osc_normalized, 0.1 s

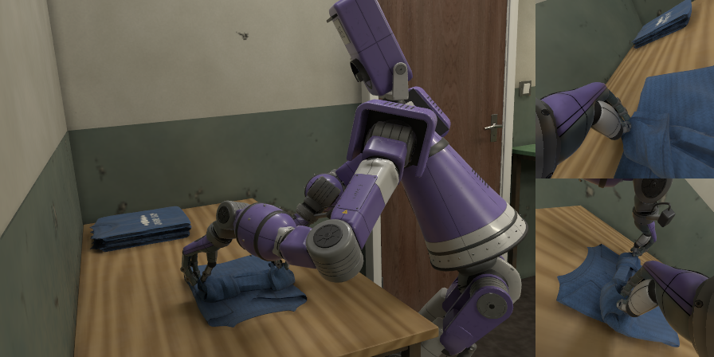R 350 190 865, 9 6 -99, 81 57 11, 0, tips 19 42 123, 21 58 126, 4 54 125, -13 50 121. L 526 322 866, 12 -1 -99, -99 5 -12, 0, tips 16 -43 122, 20 -58 125, 4 -58 125, -13 -53 122. Base. Camera -104 1280 1361, 40 -89 -21, -92 -39 -7

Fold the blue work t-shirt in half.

[0.000, -0.002, -0.003, 0.000, 0.000, 0.000, 1.00, 0.000, 0.000, 0.000, 0.000, 0.000, 0.000, 0.000, 0.000, 0.000, 0.000, 0.000, 0.000, 0.000, -0.001, -0.003, 0.000, 0.000, 0.000, 1.00, 0.000, 0.000, 0.000, 0.000, 0.000, 0.000, 0.000, 0.000, 0.000, 0.000, 0.000, 0.000, 0.000, 0.000, 0.000]
